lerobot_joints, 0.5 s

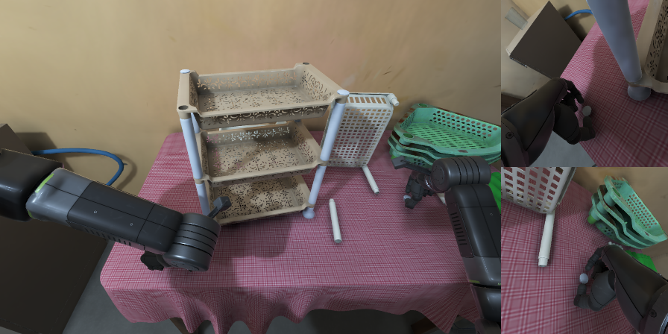R joints 43 35 -2 85 18 -84 25, 600 -466 7, 0 0 -100, 88 -48 0, 17, tips 17 24 107, 17 69 108, 6 43 73, -10 40 64, -22 40 58. L joints 111 27 -120 125 70 -98 159, 411 170 8, -1 0 -100, -49 -87 0, 17, tips 17 -24 107, 17 -69 108, 6 -44 73, -10 -40 65, -22 -39 58. Torso joints 175. Base. Head 0 31. Camera 172 -1 512, 75 0 -66, 0 -100 0
{"right_j1.pos": 43.0, "right_j2.pos": 35.1, "right_j3.pos": -2.4, "right_j4.pos": 84.6, "right_j5.pos": 18.2, "right_j6.pos": -83.7, "right_j7.pos": 24.5, "right_grip.pos": 18, "right_thumb_x.pos": 16.6, "right_thumb_y.pos": 23.6, "right_thumb_z.pos": 106.6, "right_index_x.pos": 17.1, "right_index_y.pos": 68.9, "right_index_z.pos": 107.8, "right_middle_x.pos": 6.2, "right_middle_y.pos": 43.0, "right_middle_z.pos": 72.7, "right_ring_x.pos": -9.5, "right_ring_y.pos": 40.4, "right_ring_z.pos": 64.3, "right_little_x.pos": -21.7, "right_little_y.pos": 39.9, "right_little_z.pos": 58.1, "left_j1.pos": 110.7, "left_j2.pos": 27.2, "left_j3.pos": -120.4, "left_j4.pos": 124.6, "left_j5.pos": 69.6, "left_j6.pos": -98.3, "left_j7.pos": 159.2, "left_grip.pos": 18, "left_thumb_x.pos": 17.1, "left_thumb_y.pos": -24.2, "left_thumb_z.pos": 107.0, "left_index_x.pos": 17.1, "left_index_y.pos": -68.9, "left_index_z.pos": 108.3, "left_middle_x.pos": 6.2, "left_middle_y.pos": -43.5, "left_middle_z.pos": 72.8, "left_ring_x.pos": -9.6, "left_ring_y.pos": -40.2, "left_ring_z.pos": 64.5, "left_little_x.pos": -21.8, "left_little_y.pos": -39.2, "left_little_z.pos": 58.0, "t1.pos": 174.5, "forward.pos": 0.0, "left.pos": 0.0, "turn_left.pos": 0.0, "pan.pos": 0.0, "tilt.pos": 31.5}

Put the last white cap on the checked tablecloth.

{"right_j1.pos": 43.3, "right_j2.pos": 35.1, "right_j3.pos": -2.5, "right_j4.pos": 84.5, "right_j5.pos": 18.2, "right_j6.pos": -83.8, "right_j7.pos": 24.5, "right_grip.pos": 17, "right_thumb_x.pos": 16.7, "right_thumb_y.pos": 24.7, "right_thumb_z.pos": 106.8, "right_index_x.pos": 16.9, "right_index_y.pos": 69.7, "right_index_z.pos": 107.9, "right_middle_x.pos": 6.2, "right_middle_y.pos": 43.1, "right_middle_z.pos": 74.1, "right_ring_x.pos": -9.5, "right_ring_y.pos": 40.4, "right_ring_z.pos": 65.9, "right_little_x.pos": -20.7, "right_little_y.pos": 38.9, "right_little_z.pos": 59.5, "left_j1.pos": 110.7, "left_j2.pos": 27.2, "left_j3.pos": -120.4, "left_j4.pos": 124.7, "left_j5.pos": 69.7, "left_j6.pos": -98.3, "left_j7.pos": 159.2, "left_grip.pos": 19, "left_thumb_x.pos": 16.9, "left_thumb_y.pos": -23.4, "left_thumb_z.pos": 107.1, "left_index_x.pos": 16.7, "left_index_y.pos": -69.8, "left_index_z.pos": 107.4, "left_middle_x.pos": 6.2, "left_middle_y.pos": -43.5, "left_middle_z.pos": 74.3, "left_ring_x.pos": -9.6, "left_ring_y.pos": -40.2, "left_ring_z.pos": 66.3, "left_little_x.pos": -20.8, "left_little_y.pos": -39.3, "left_little_z.pos": 59.6, "t1.pos": 174.5, "forward.pos": 0.0, "left.pos": 0.1, "turn_left.pos": 0.0, "pan.pos": 0.0, "tilt.pos": 31.5}
